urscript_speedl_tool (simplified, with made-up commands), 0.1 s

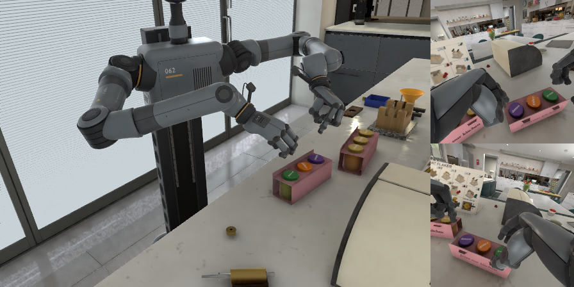R 174 441 834, 44 88 20, 65 -15 -75, 35, tips 17 12 124, 25 63 120, 6 64 118, -14 56 112. L 302 435 925, -30 88 -36, -66 8 75, 0, tips 23 -44 81, 23 -47 124, 6 -44 75, -13 -40 67. Base. Camera 587, -2 45 89, 100 5 0

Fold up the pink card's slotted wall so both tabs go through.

right: speedl(in_tool([-0.091, 0.017, -0.122, 0.33, 0.02, 0.19]), a=5)
right: rq_move(80)
right: set_thumb([0.000, 0.000, 0.000])
right: set_index([0.000, 0.000, 0.000])
right: set_middle([0.000, 0.028, -0.006])
right: set_ring([0.006, -0.051, -0.007])
left: speedl(in_tool([-0.031, -0.006, -0.065, -0.13, 0.04, -0.12]), a=5)
left: rq_move(255)
left: set_thumb([0.000, 0.000, 0.000])
left: set_index([0.000, 0.000, 0.000])
left: set_middle([0.000, 0.000, 0.000])
left: set_ring([0.000, 0.000, 0.000])
set_base([0.000, 0.000, 0.00])
